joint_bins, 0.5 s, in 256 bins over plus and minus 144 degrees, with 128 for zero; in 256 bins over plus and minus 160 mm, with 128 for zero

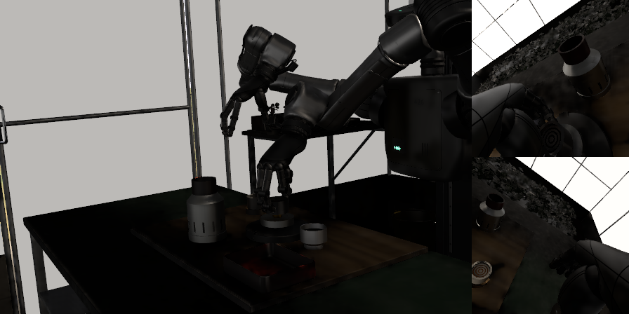R joints 91 62 -55 112 -104 93 -112, 559 -131 206, 0 0 -100, 100 0 0, 104, tips 9 -10 133, 25 112 135, 7 113 135, -11 113 131. L joints 115 57 -117 124 67 -71 124, 635 179 79, 0 0 -100, -86 -50 0, 42, tips 14 -20 134, 26 -78 135, 7 -78 136, -11 -46 60. Torso joints 542. Camera 1082 1141 351, -35 -92 -16, -93 36 -6

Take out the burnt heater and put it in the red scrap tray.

128 128 128 128 128 128 128 255 128 128 128 128 128 128 128 128 128 128 128 128 129 131 128 126 129 129 122 67 126 138 133 129 124 130 128 123 131 128 128 128 128
